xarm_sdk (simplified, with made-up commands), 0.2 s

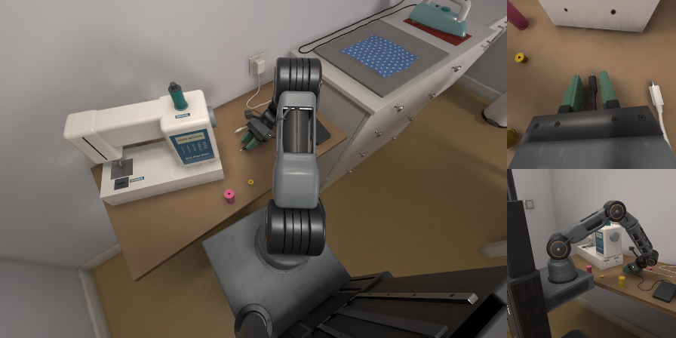R 456 -111 26, -7 82 -57, 100 9 0, 28. Base. Camera -2 132 705, 44 -26 -86, -51 -86 0
arm.set_servo_cartesian([455.8, -110.7, 26.3, 179.7, -55.1, 95.4])
arm.set_gripper_position(249)
base.move(0.0, 0.0, 0.0)

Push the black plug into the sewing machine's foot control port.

arm.set_servo_cartesian([455.8, -109.4, 21.3, 179.6, -55.0, 95.5])
arm.set_gripper_position(0)
base.move(-0.1, 0.0, 0.0)
